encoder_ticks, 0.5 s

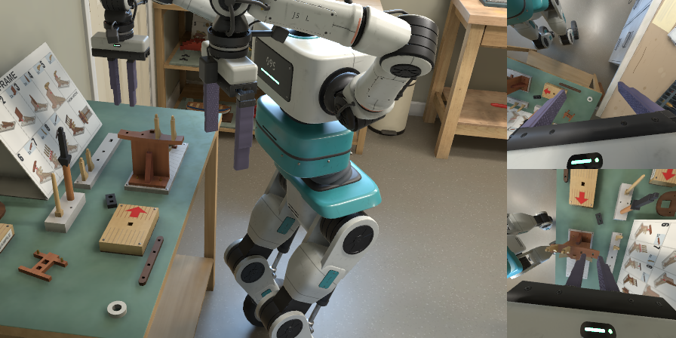R joints 114 34 -96 91 -70 97 -2, 471 -161 242, -1 0 -100, 86 -52 -1, 28. L joints -18 136 37 87 133 -102 24, 408 345 379, 0 0 -100, 0 100 0, 128. Torso joints 325. Base. Camera 742 1129 864, -38 -76 -53, -91 42 6
3345,2439,955,3082,1256,3155,2024,28,1846,3592,2474,3034,3564,892,2318,128,325,0,0,2048

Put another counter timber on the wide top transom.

3228,2416,890,2901,1163,3059,1847,28,1846,3592,2475,3033,3564,891,2318,128,324,0,0,2048
